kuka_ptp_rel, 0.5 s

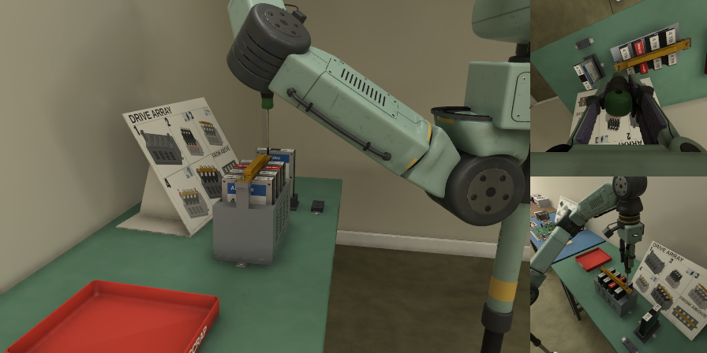R joints -16 119 61 85 60 115 116, 592 -259 335, 1 -5 -100, 34 94 -4, 31. Torso joints 607. Base. Camera 406 682 385, 19 -95 -27, -98 -20 1

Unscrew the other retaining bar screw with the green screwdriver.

PTP_REL {A1 0.97, A2 0.63, A3 1.33, A4 -1.51, A5 0.13, A6 -0.89, A7 33.62}
GRIP(1.0)
